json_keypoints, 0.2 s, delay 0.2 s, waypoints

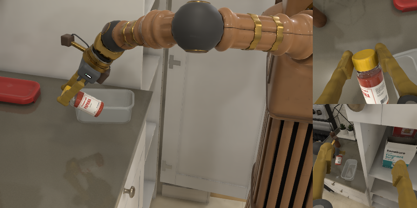R 394 -86 1377, 86 36 -35, 25 -91 -32, 100. L 629 232 1041, 60 8 -80, 13 -99 0, 36. Camera 255 1247 1768, 12 -81 -58, -98 -18 4
{"right": {"points": [290.8, -129.2, 1419.0, 379.0, -30.9, 1395.8, 409.4, -140.4, 1357.2]}, "left": {"points": [557.6, 222.6, 1136.8, 632.9, 204.0, 1041.1, 625.6, 259.3, 1040.9]}}

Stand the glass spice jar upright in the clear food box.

{"right": {"points": [290.5, -129.2, 1418.8, 378.7, -30.8, 1395.8, 409.1, -140.2, 1357.1]}, "left": {"points": [508.7, 211.4, 1144.4, 608.3, 207.8, 1076.8, 606.7, 229.2, 1076.7]}}
